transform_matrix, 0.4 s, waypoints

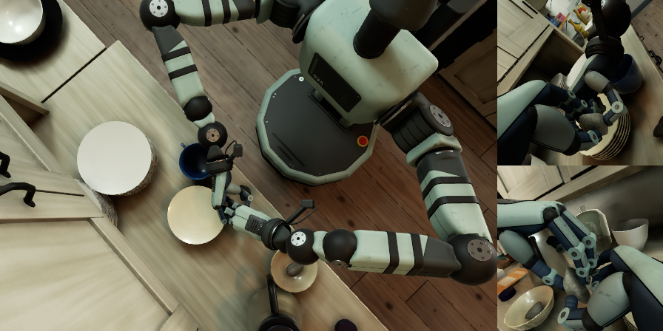R 488 82 129, -13 94 -32, 98 17 8, 16, tips 13 19 91, 14 58 92, 5 38 54, -8 36 48. L 490 75 149, 11 -24 -97, -41 87 -26, 18, tips 13 -22 105, 20 -52 106, 5 -54 105, -8 -34 55. Camera 475 94 1048, -8 -10 -99, -73 68 -1
right matrix: -0.125 0.983 -0.134 0.488 0.304 0.167 0.938 0.082 0.944 0.077 -0.320 0.129; gripper: 0.016; thumb: 0.013 0.019 0.091; index: 0.014 0.058 0.092; middle: 0.005 0.038 0.054; ring: -0.008 0.036 0.048
left matrix: -0.905 -0.411 0.108 0.490 -0.424 0.873 -0.238 0.075 0.004 -0.262 -0.965 0.149; gripper: 0.018; thumb: 0.013 -0.022 0.105; index: 0.020 -0.052 0.106; middle: 0.005 -0.054 0.105; ring: -0.008 -0.034 0.055

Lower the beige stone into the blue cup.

right matrix: -0.125 0.983 -0.134 0.488 0.304 0.167 0.938 0.082 0.944 0.077 -0.320 0.130; gripper: 0.001; thumb: 0.013 0.021 0.090; index: 0.014 0.053 0.090
left matrix: -0.905 -0.410 0.108 0.490 -0.424 0.874 -0.238 0.075 0.003 -0.262 -0.965 0.149; gripper: 0.012; thumb: 0.012 -0.022 0.105; index: 0.020 -0.048 0.105; middle: 0.005 -0.045 0.105; ring: -0.009 -0.034 0.055
